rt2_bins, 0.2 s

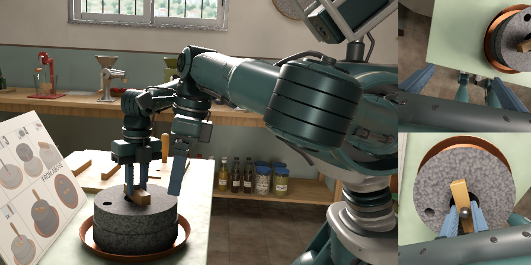R 506 5 123, 0 0 -100, -80 -60 0, 23. L 394 201 230, 14 1 -99, 0 -100 -1, 110. Base. Camera 344 883 473, 2 -97 -22, -100 -3 5

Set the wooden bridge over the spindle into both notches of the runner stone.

0 128 128 124 128 128 128 254 128 128 128 128 128 128 0 128 128 128
